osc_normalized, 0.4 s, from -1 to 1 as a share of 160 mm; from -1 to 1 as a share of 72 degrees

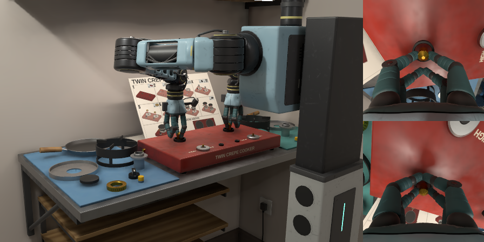R 424 -154 87, 0 0 -100, -44 90 0, 0, tips 19 -7 128, 19 5 126, -19 15 131, -19 -15 131. L 446 122 87, 0 0 -100, -97 24 0, 14, tips 18 14 130, 19 -15 131, -19 -6 127, -19 5 127. Base. Camera -664 938 464, 77 -59 -23, -60 -80 1

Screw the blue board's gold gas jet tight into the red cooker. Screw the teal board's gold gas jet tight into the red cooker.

[-0.006, 0.040, -0.001, 0.000, -0.002, -0.300, 1.00, 0.000, 0.027, -0.013, 0.000, -0.039, -0.017, 0.000, -0.037, -0.017, 0.000, 0.034, -0.019, 0.035, -0.026, 0.000, 0.001, 0.000, -0.302, 1.00, 0.000, 0.000, 0.000, 0.000, 0.000, 0.000, 0.000, 0.000, 0.000, 0.000, 0.000, 0.000, 0.000, 0.000, 0.000]
